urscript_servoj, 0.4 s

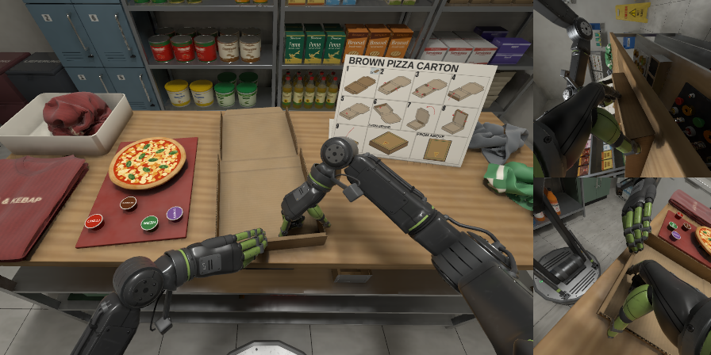R joints 45 26 -49 89 82 -97 -47, 393 -90 31, -23 -18 -96, -22 97 -13, 79, tips 8 -19 119, 15 108 123, 6 43 75, -10 40 66, -21 39 60. L joints -15 22 -15 132 49 -53 -92, 360 68 45, 76 -19 -62, 15 98 -12, 96, tips 17 13 122, 18 -101 125, 1 -108 125, -13 -107 121, -28 -105 102. Torso joints 431. Base. Head 0 49. Camera 97 -1 577, 66 0 -75, 0 -100 0
servoj([0.7929, 0.4457, -0.8579, 1.5569, 1.4263, -1.6882, -0.8141]) # right
rq_move(44) # right
set_thumb([0.008, -0.019, 0.119]) # right
set_index([0.015, 0.108, 0.123]) # right
set_middle([0.006, 0.043, 0.075]) # right
set_ring([-0.010, 0.040, 0.066]) # right
set_little([-0.021, 0.039, 0.060]) # right
servoj([-0.2536, 0.3770, -0.2639, 2.3100, 0.8608, -0.9256, -1.6028]) # left
rq_move(0) # left
set_thumb([0.017, 0.013, 0.122]) # left
set_index([0.018, -0.101, 0.125]) # left
set_middle([0.001, -0.108, 0.125]) # left
set_ring([-0.013, -0.107, 0.121]) # left
set_little([-0.028, -0.105, 0.102]) # left
set_torso([0.431])
set_base([0.000, 0.000, 0.0000])
set_head([-0.0016, 0.8502])

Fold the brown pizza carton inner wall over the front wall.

servoj([0.7851, 0.4660, -0.8551, 1.5638, 1.4272, -1.6794, -0.7930]) # right
rq_move(104) # right
set_thumb([0.005, -0.003, 0.123]) # right
set_index([0.033, 0.108, 0.123]) # right
set_ring([-0.010, 0.040, 0.067]) # right
servoj([-0.2109, 0.3778, -0.2658, 2.3112, 0.7874, -1.0210, -1.5425]) # left
rq_move(21) # left
set_thumb([0.014, 0.008, 0.123]) # left
set_index([0.012, -0.091, 0.127]) # left
set_middle([0.006, -0.098, 0.127]) # left
set_ring([-0.012, -0.107, 0.122]) # left
set_head([0.0008, 0.8484])
